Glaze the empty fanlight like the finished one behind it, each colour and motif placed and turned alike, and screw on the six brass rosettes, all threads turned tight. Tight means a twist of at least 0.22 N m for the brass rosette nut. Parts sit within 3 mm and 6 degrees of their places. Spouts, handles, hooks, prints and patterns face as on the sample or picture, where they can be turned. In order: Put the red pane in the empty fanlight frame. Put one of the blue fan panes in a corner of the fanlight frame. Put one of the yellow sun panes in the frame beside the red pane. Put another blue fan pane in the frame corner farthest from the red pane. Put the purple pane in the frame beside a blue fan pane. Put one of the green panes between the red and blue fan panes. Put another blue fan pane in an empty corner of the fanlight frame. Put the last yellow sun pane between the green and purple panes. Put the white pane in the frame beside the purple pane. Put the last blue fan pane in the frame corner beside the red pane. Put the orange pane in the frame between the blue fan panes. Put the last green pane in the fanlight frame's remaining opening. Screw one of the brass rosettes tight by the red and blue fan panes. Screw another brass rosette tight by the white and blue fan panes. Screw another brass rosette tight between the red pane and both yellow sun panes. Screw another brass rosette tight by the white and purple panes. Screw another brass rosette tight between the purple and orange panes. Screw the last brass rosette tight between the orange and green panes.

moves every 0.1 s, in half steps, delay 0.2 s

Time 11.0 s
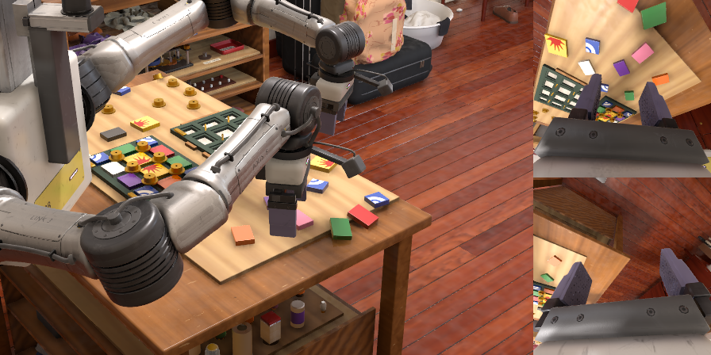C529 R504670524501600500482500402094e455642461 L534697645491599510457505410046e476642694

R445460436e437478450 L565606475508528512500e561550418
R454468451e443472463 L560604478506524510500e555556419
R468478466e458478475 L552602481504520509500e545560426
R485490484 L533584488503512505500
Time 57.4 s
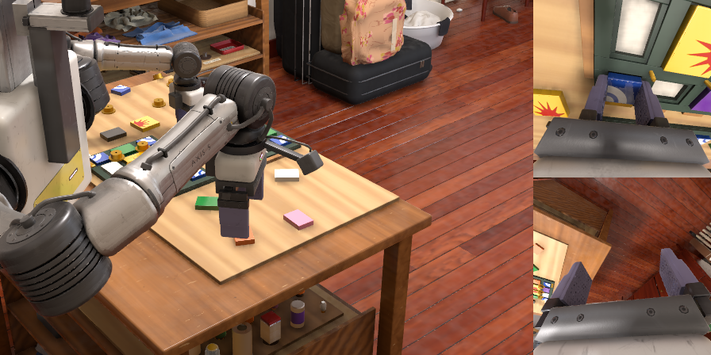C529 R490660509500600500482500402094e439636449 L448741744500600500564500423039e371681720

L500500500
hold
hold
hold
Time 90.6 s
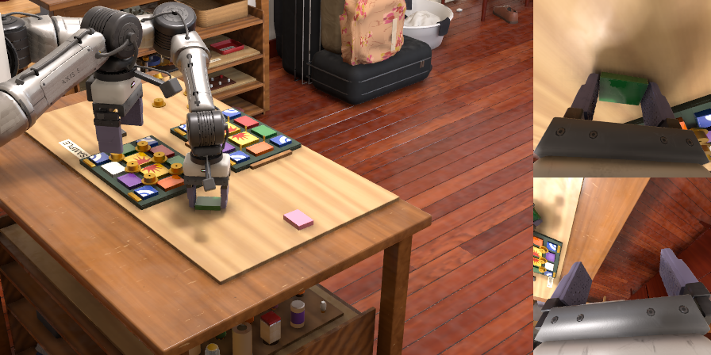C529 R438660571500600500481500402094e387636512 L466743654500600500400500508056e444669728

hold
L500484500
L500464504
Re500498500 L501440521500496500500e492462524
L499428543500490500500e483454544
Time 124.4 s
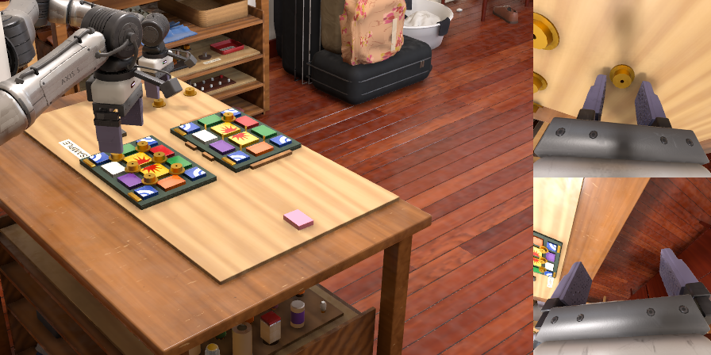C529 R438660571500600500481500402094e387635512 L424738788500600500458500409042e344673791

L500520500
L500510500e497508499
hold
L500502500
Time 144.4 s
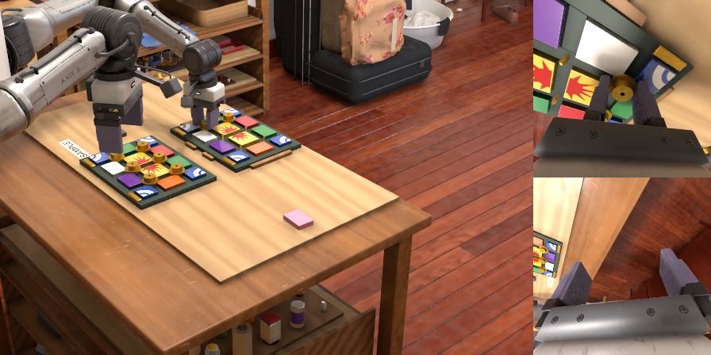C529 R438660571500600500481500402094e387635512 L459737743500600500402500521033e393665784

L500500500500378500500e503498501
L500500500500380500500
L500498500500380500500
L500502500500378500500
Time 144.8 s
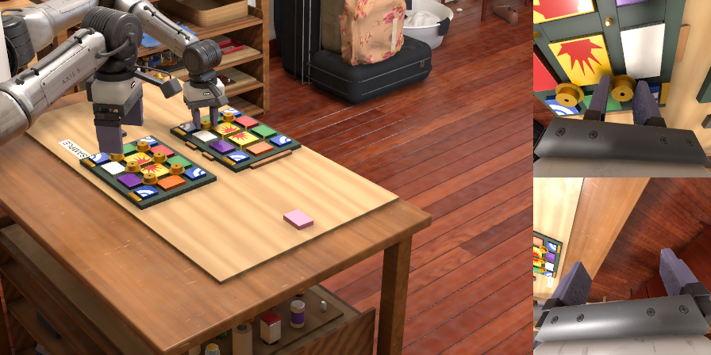C529 R438660571500600500481500402094e387635512 L459737743500600500415500448033e393665784

L500500500500378500500
Re498500501 L500500500500378500500e502496499
L500500500500378500500
L500498500500378500500
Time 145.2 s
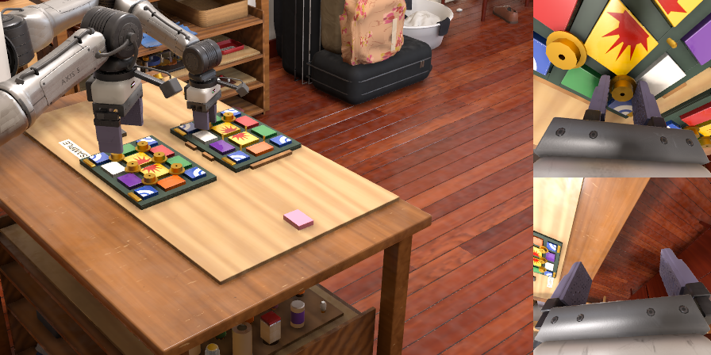C529 R438660571500600500481500402094e387635512 L459737743500600500485500401033e393665784

L500500500500378500500
L500500500500378500500
L500500500500378500500e501498502
L500500500499378498500
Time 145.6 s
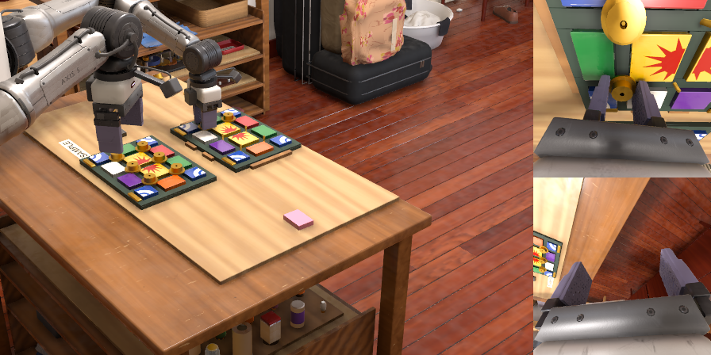C529 R438660571500600500481500402094e387635512 L459737743500600500567500426033e393666784

L500500500499382498500
L500502500500392500500
L500500500500408500483
L500500500500444500500
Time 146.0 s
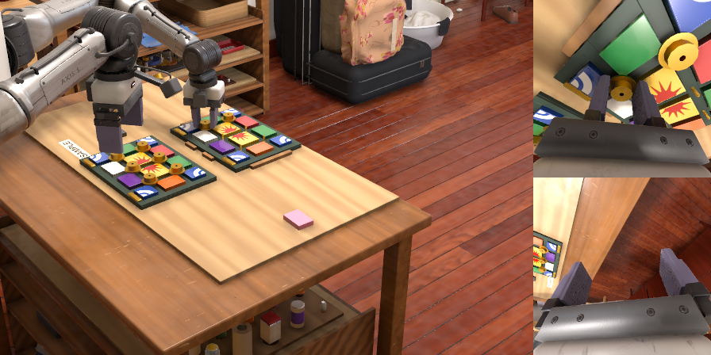C529 R438660571500600500481500402094e387635512 L459737743500600500600500500033e393666784

L500500500500478500500
hold
hold
hold
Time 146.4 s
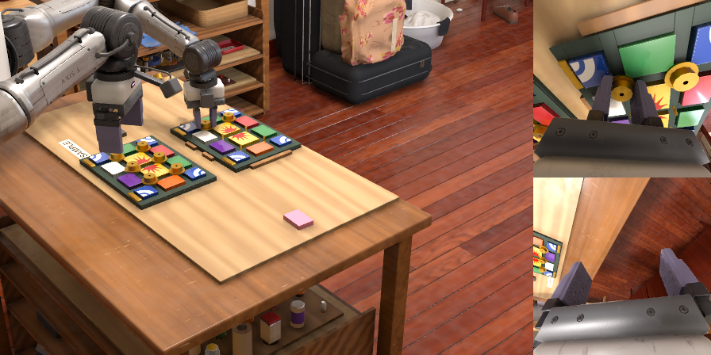C529 R438660571500600500481500402094e387635512 L459737743500600500597500525025e393666784

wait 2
Re500502500 L500500500500544500500e502492499
L500500500500590500500
L500500500500616500500
L500500500500620500500
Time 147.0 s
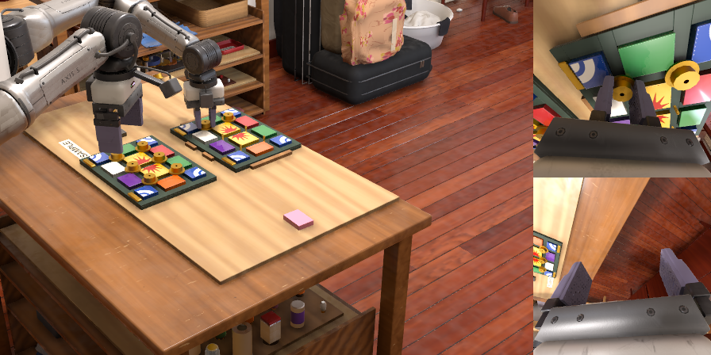C529 R438660571500600500481500402094e387635512 L459737743500600500600500505024e393665784

L500500500500624500500
L500500500500624500500
L500500500500624500500e503496501
L500498500500624500500
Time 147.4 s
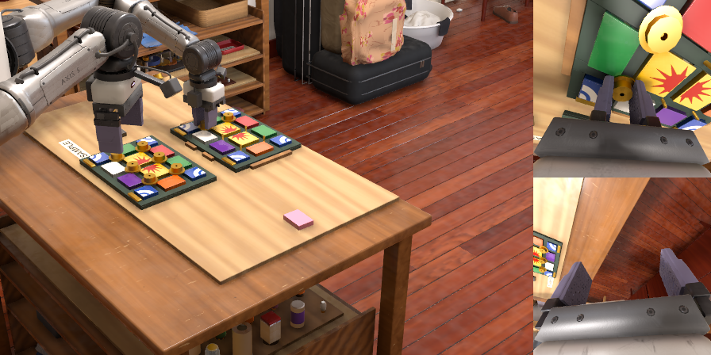C529 R438660571500600500481500402094e387635512 L459737743500600500568500427024e393666784

L500498500500624500500
L500498500500624500500
L500498500500624500500
Re498500501 L500498500500624500500e502494499
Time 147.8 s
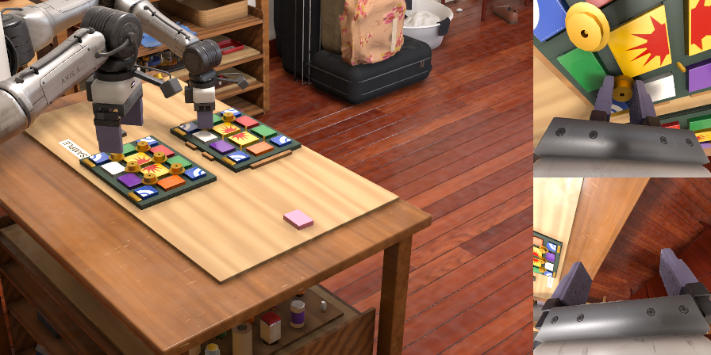C529 R438660571500600500481500402094e387635512 L459737743500600500486500401024e393665784

L500498500500624500500
L500498500500624500500
L501498502500624500500
L501498502500624500500
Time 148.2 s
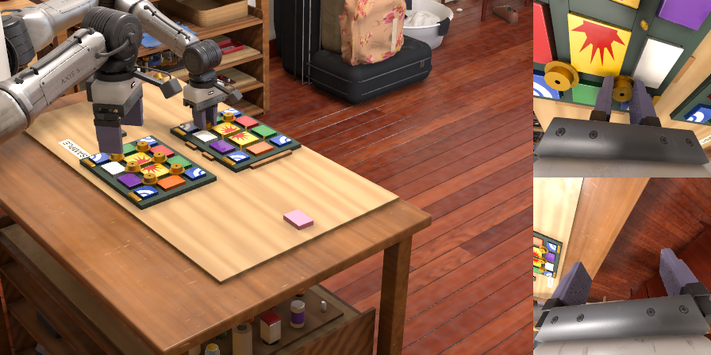C529 R438660571500600500481500402094e387635512 L459737743500600500414500448024e393665784

L501498502500624500500
L501498502500624500500e503496501
Re504508500 L501498502500614500500
L501498502500596500500
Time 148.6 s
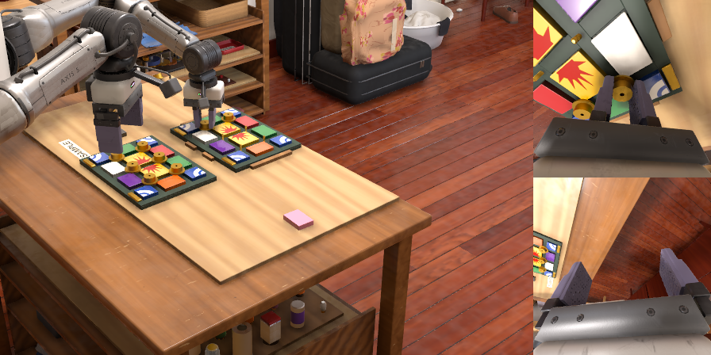C529 R438660571500600500481500402094e387635512 L459737743500600500406500533024e393665784

L500498500500560500500
L500498500500526500500
hold
hold
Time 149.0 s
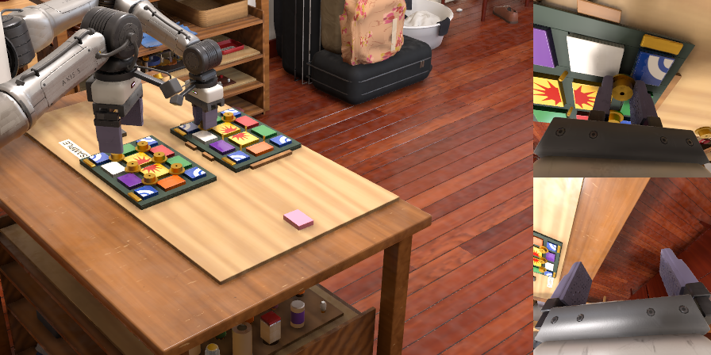C529 R438660571500600500481500402094e387636512 L459737743500600500437500578026e393665784

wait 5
L500498500500502500510
L500498500500502500508
hold
hold
hold
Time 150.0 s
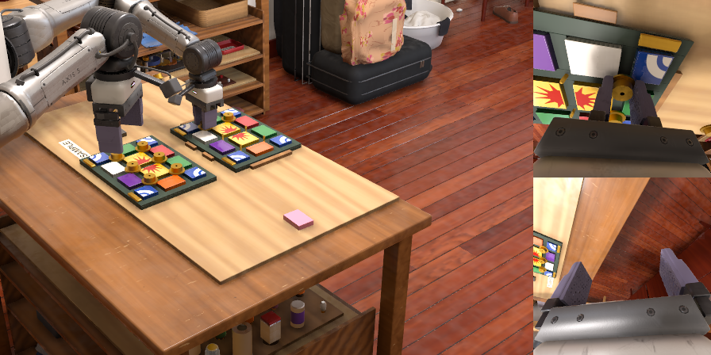C529 R438660571500600500481500402094e387636512 L459737743500600500438500579033e393665784

hold
L500490500500500500508
L499474503500498500500
L495462522500480500500
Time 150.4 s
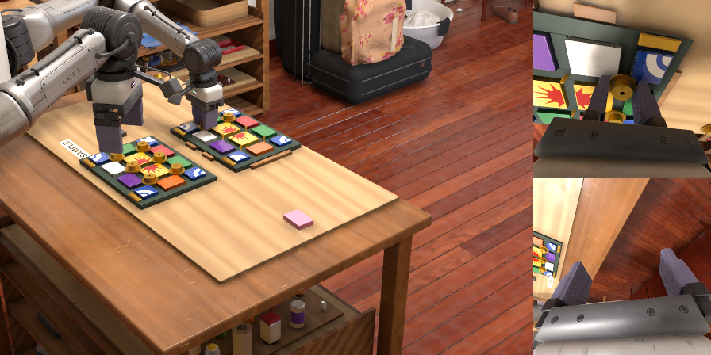C529 R438660571500600500481500402094e387636512 L459736743500600500438500579034e393665784

L489462553500450500500
L481472581500422500500
L476486596500406500500
L477496601500400500500
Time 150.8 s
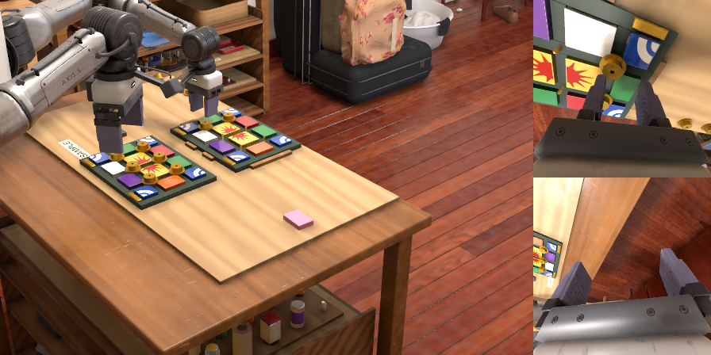C529 R438660571500600500481500402094e387636512 L456729755500600500412500548042e385666787

L476500603500400500500
L477500605500398500500e449516509
L477502605501398502500e454518506
L476500603501398502500e466516506
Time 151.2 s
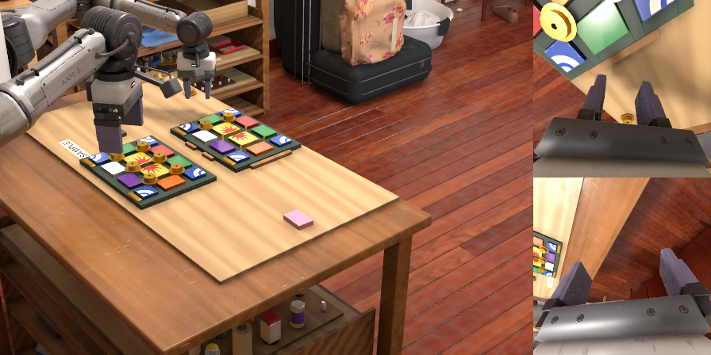C529 R438660571500600500481500402094e387636512 L451729776500600500403500477042e373668790

L478500602500400500500e467510504
L477502601500402500500e473508503
L479502597502404499500e485506503
L483508577503422501500e491502501
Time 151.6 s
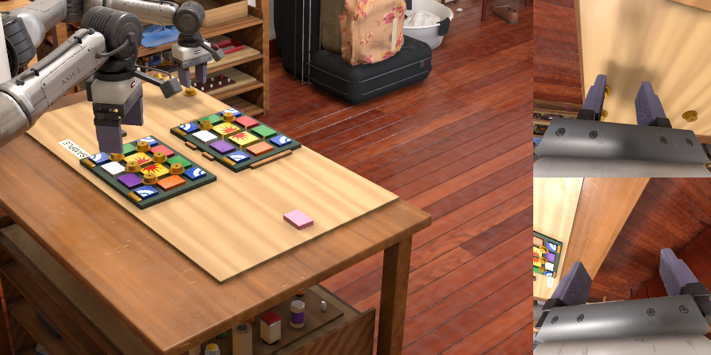C529 R438660571500600500481500402094e387636512 L446729795500600499436499423042e365671791

L489520550501452502500
L495520525500476500500
L498512508
hold
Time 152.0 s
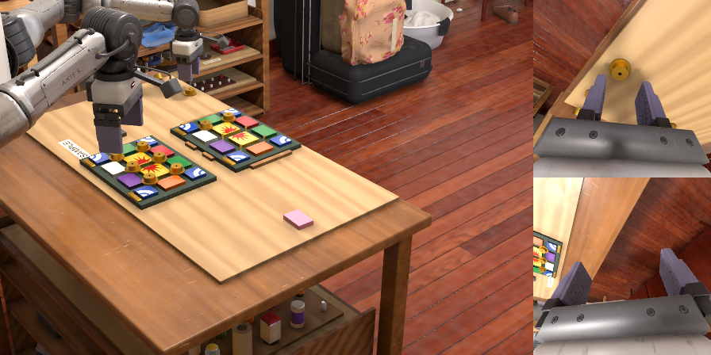C529 R438660571500600500481500402094e387636512 L444732807500600500471500404042e365671791

hold
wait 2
L501502497
hold
hold
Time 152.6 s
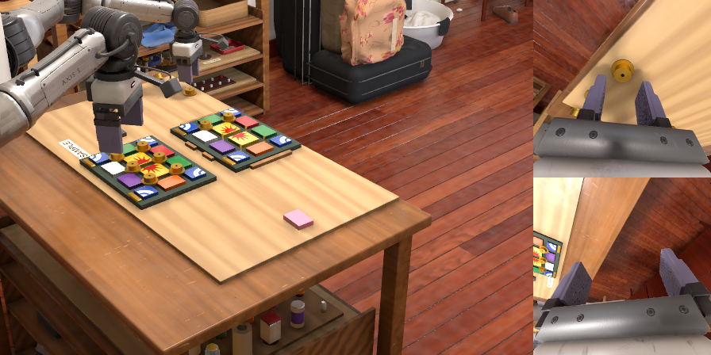C529 R438660571500600500481500402094e387636512 L444732807500600500472500404042e365671791

hold
L502516499
L502532499
L500540500
L500538500500500500475
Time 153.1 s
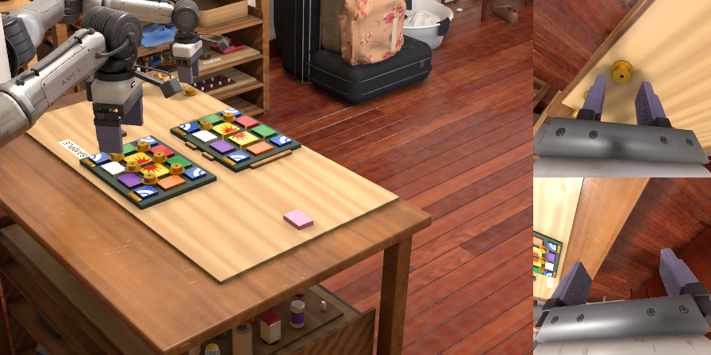C529 R438660571500600500481500402094e387636512 L444735807500600500472500404042e366671791

L500530500
L500520500
hold
hold
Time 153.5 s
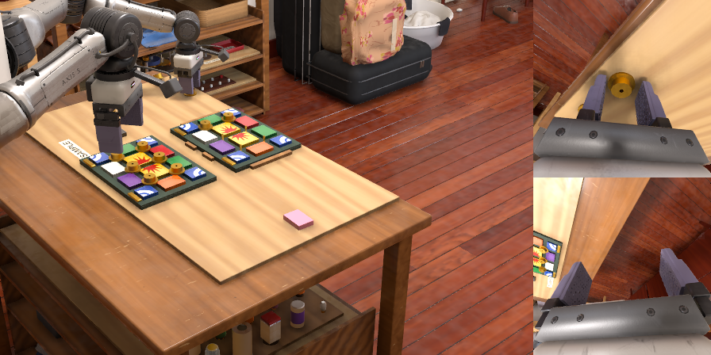C529 R438660571500600500481500402094e387636512 L444742807500600500472500404036e368670791

L500500500
hold
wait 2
L500484500
L502466499500498500500
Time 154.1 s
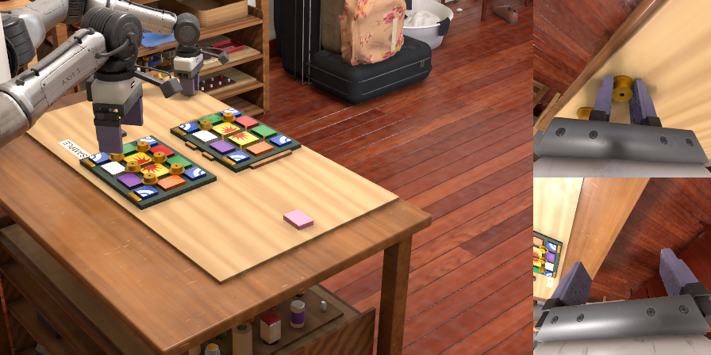C529 R438660571500600500481500402094e387636512 L444742807500600500472500404025e368670791

L510440486500486500490
L522428467500468500500
L538446437500442500500
L552478414500422500500
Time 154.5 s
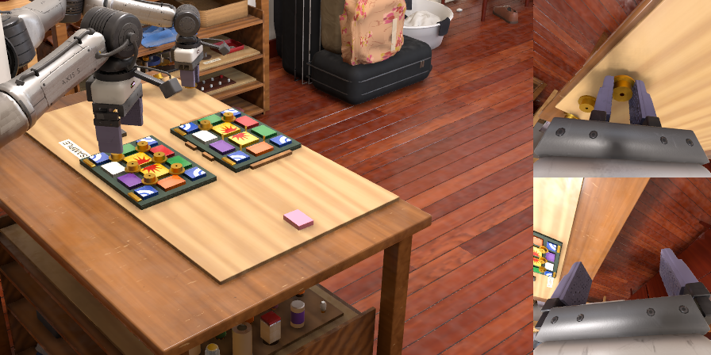C529 R438660571500600500481500402094e387636512 L447730802500600500487500401024e366670791

L558498401500412500500
L559500400500408500500
L559500403500406500500
L560500405499406498500e570482479
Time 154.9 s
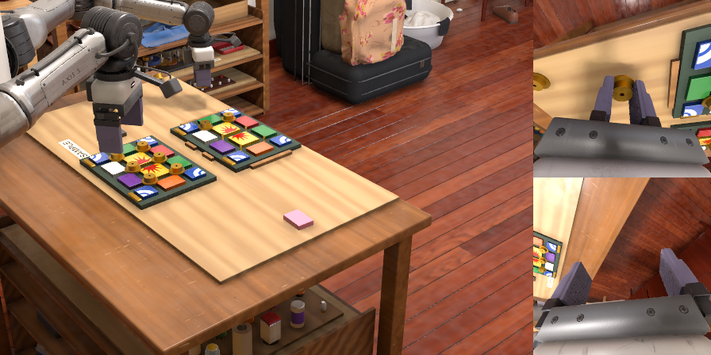C529 R438660571500600500481500402094e387636512 L459729782500600501548501413024e377667790

Re497496499 L559500403499408498500e575478473
L558500401500408500500
L559496403500406500500
L557498404499408498500
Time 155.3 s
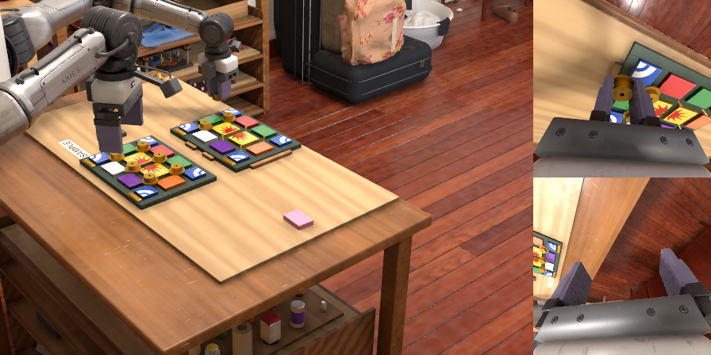C529 R438660571500600500481500402094e387636512 L471729762500600501592501461024e393663784

L557500407499410498500
L551504413500416500500e571484452
L539510435500438500500
L525516460499462498500
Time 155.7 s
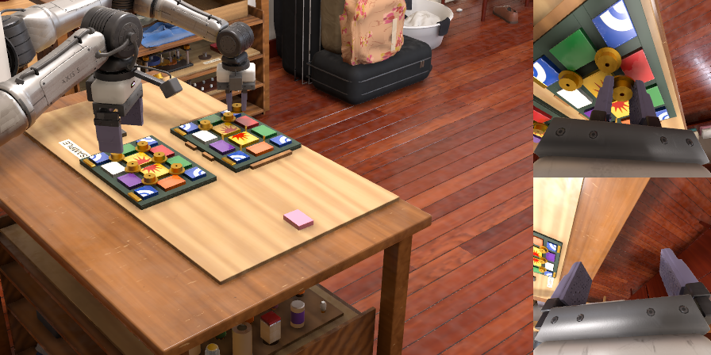C529 R438660571500600500481500402094e387636512 L481729745500600500599500516024e409660775

L507514486499482498500
L501506497
hold
hold
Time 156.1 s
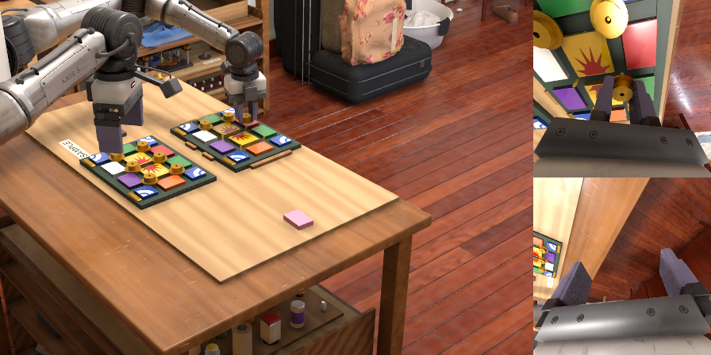C529 R438660571500600500481500402094e387636512 L485732740501600500594499533024e413660772

hold
hold
hold
hold
hold
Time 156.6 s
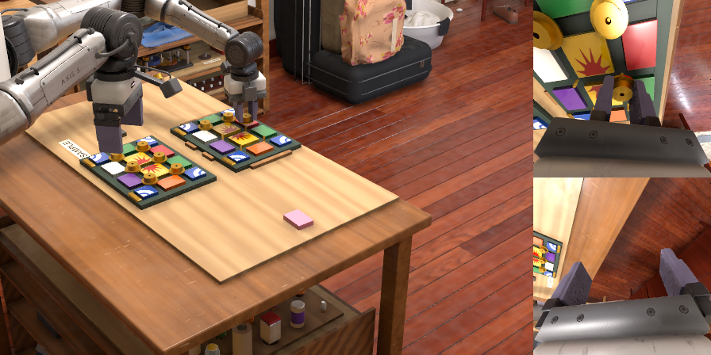C529 R438660571500600500481500402094e387636512 L485732740501600500595499533024e413660772

L500510500
L498520501
L498522501
L500516500
L503512501
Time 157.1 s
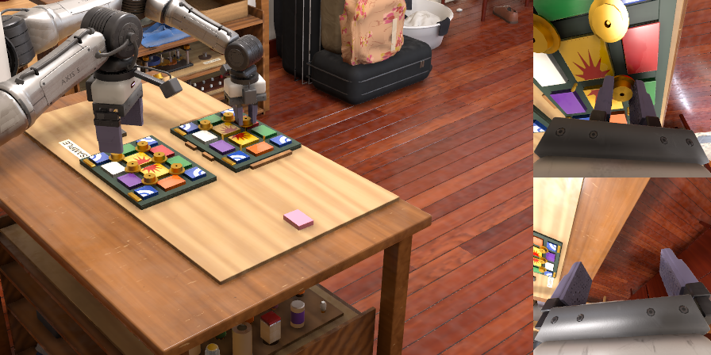C529 R438660571500600500481500402094e387636512 L484735740500600500595500533024e414661771

L501510502499506503500
L500506500501542502500
L501502502500582500500e503502498
L501502502500610500500
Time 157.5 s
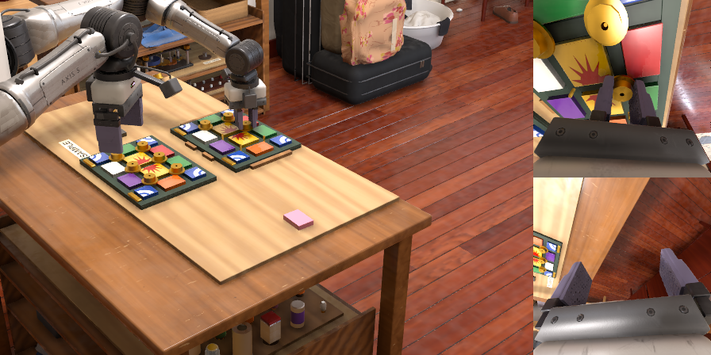C529 R438660571500600500481500402094e387636512 L485737740500600500599500514024e414662771

L501502502500618500500e502502499
L501502502500622500500
L501502502500622500500e502502499
L500502500500622500500
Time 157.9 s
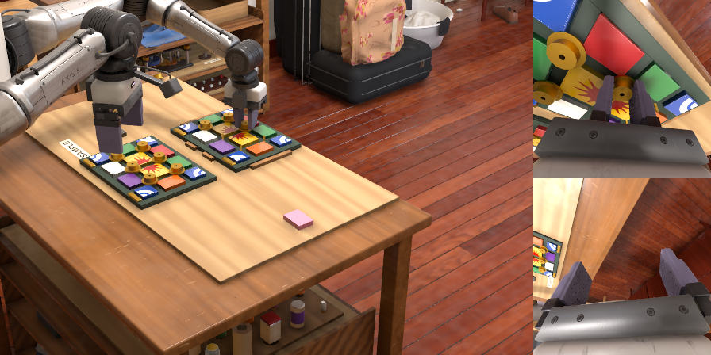C529 R438660571500600500481500402094e387636512 L485737740500600500576500435024e414663771

L500502500500620500500e500502500
L500502500500620500500
L500502500500622500500e502500499
L498502501500622500500
